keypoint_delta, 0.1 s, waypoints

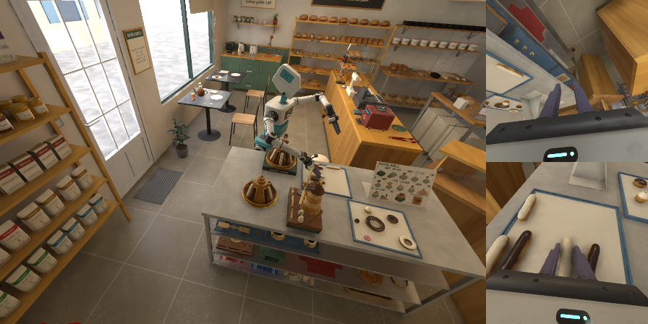R 720 1168 1268, 71 69 -10, -14 0 -99, 34. L 973 980 1685, 49 78 -39, 62 0 78, 31. Base. Camera 1202, 3 64 77, 100 -5 0

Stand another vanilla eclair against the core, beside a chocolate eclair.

R500501499498502498501502507 L500500500
